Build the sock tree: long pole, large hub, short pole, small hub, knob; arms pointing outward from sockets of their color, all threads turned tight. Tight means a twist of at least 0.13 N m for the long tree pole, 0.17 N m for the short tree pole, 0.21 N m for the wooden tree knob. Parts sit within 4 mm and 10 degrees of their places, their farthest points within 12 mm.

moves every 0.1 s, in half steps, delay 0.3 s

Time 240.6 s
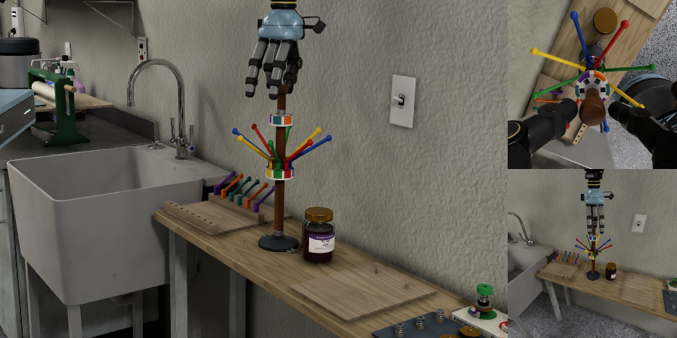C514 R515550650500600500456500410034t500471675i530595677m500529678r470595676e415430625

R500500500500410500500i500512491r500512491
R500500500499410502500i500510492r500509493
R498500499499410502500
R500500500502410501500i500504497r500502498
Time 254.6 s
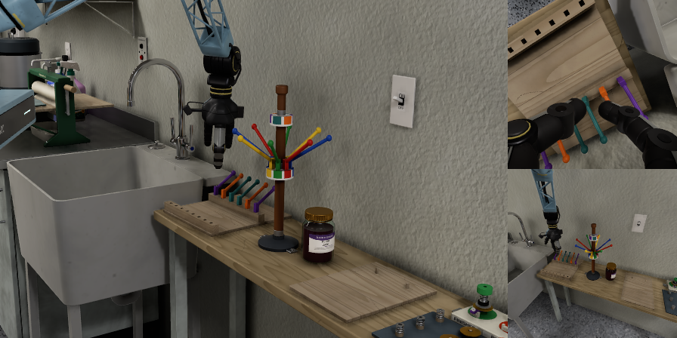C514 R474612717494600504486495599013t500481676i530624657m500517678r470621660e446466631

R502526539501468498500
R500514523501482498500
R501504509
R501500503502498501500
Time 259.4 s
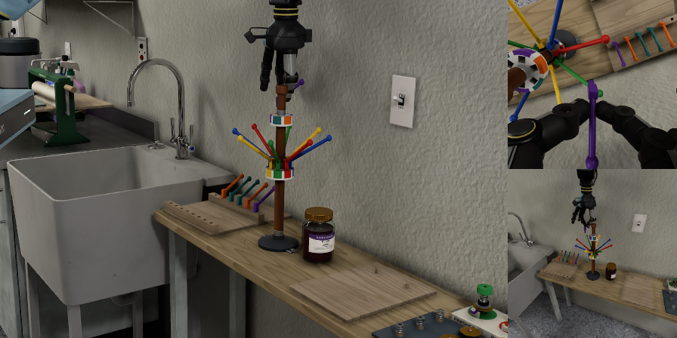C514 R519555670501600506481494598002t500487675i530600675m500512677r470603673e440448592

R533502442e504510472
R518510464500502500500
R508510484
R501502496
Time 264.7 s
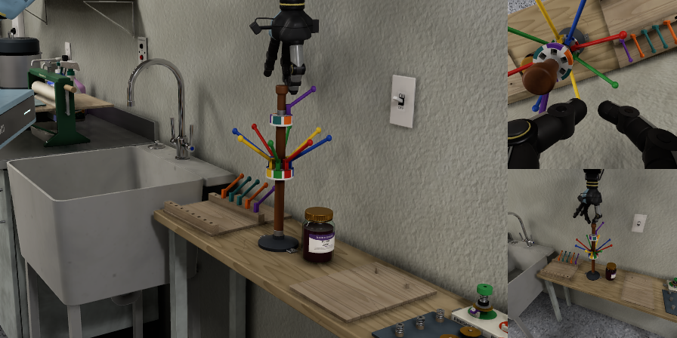C514 R520551666501600508476492597012t500482675i530620661m500517678r470620661e437446586

R452570565500472504500
R455572562502472505500
R455574564502472505500r500501499
R455576562500476504500
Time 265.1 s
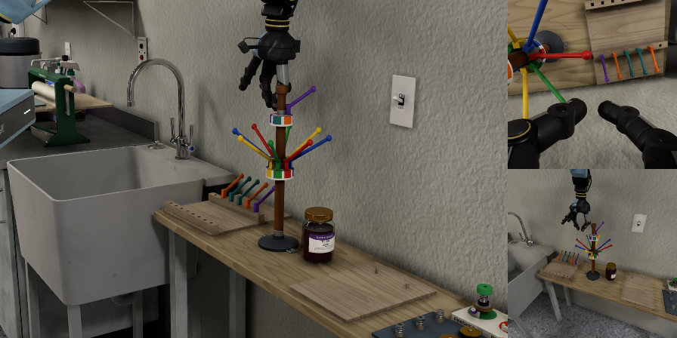C514 R509565682495600508457491590012t500482675i530624658m500517678r470624658e443452593

R456578560499480504500
R457580559499482502500
R459582557e522548544
R460582556502496501500
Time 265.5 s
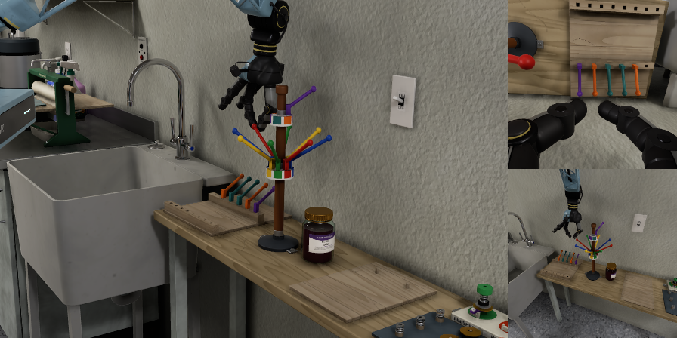C514 R500581695490599506441489580012t500481675i530624657m500517678r470624657e450462601

R462582556
R464584555
R467586554
R470584553
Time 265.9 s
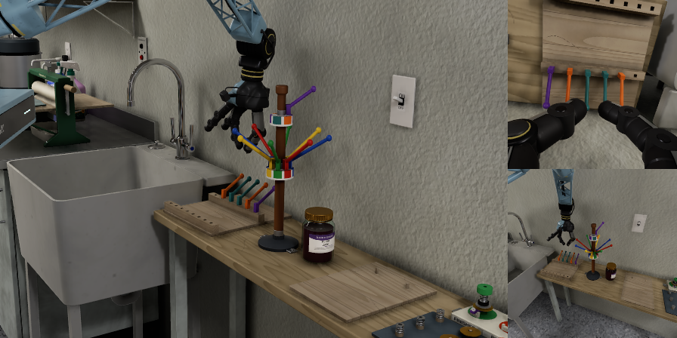C514 R491599708488599506436488576012t500481675i530624657m500517678r470625657e455473612

R477572545
R482556536
R488538521
R493522512
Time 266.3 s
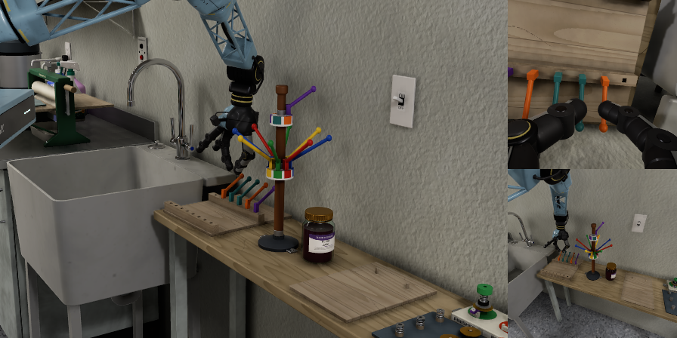C514 R485617719488599506436488576012t500481675i530624657m500517678r470625657e457483625

R496510505
R499502502
hold
hold
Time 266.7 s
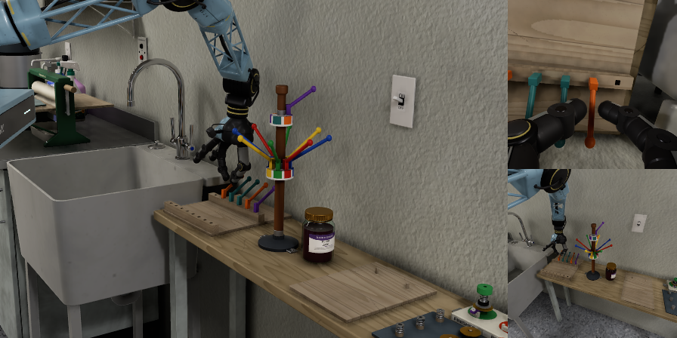C514 R482625724488599506436488576012t500481675i530624657m500517678r470625657e458490631

R500512500500502500500
R500524500e506520502
R499530502
R499528502
R497516501
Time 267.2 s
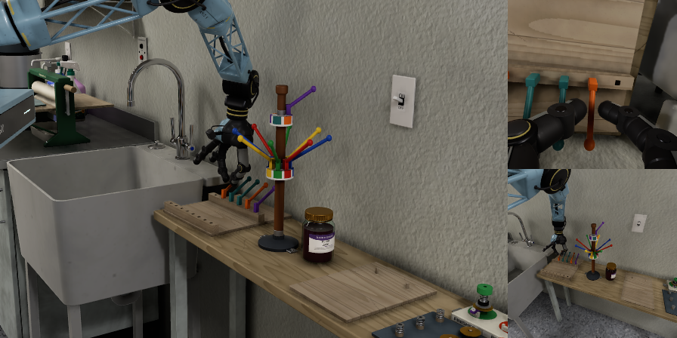C514 R482627724489599506436488576012t500481675i530624657m500517678r470625657e458490632

hold
Rt500498501
hold
Rt500500501m500498500
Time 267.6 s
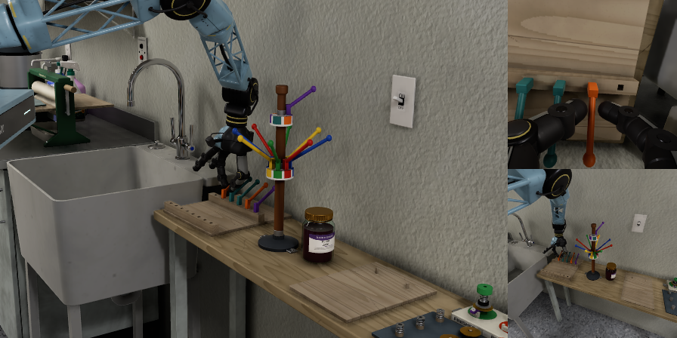C514 R482631724489599506436488576011t500482675i530624657m500517678r470625657e459494633

R501502498t500504500m500495500
R499504497
Rt500504500m500495500
Rt500499500m500498499
Rt500506497i500497503m500487494r500497503
R501498498t500514494i500493506m500476488r500493506
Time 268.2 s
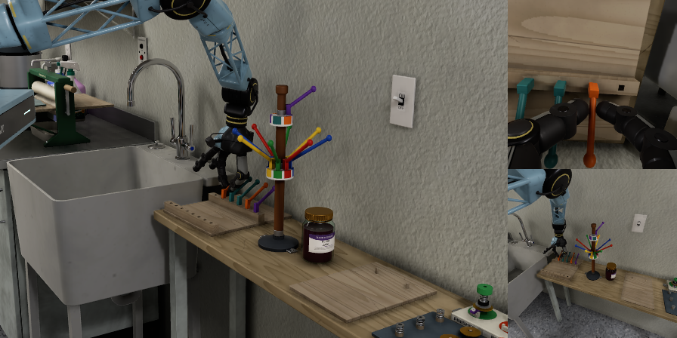C514 R482631724489599506436488576006t500484675i530624657m500514678r470625657e459494633

R501484498t500519491m500470484
R503466499i500492506r500492506
R503452493t500518491i500492506r500492506
R504446484i500492506r500492506
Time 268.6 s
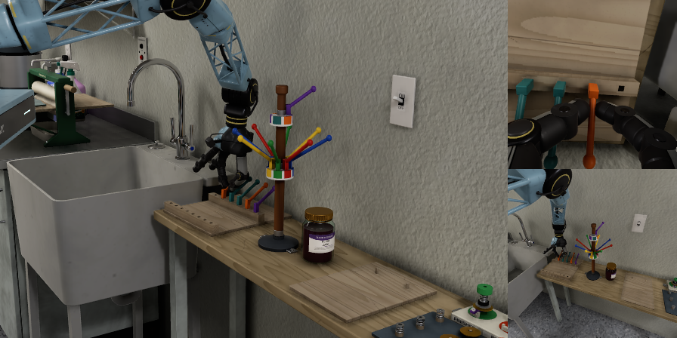C514 R482631724489599506436488576003t500486675i530622659m500512677r470622659e459494632

R508432473i500492505r500492505
R510416461i500492505r500492505
R511408453500504500500i500492505r500492505e488438442
R514408450500510500500i500492505r500492505
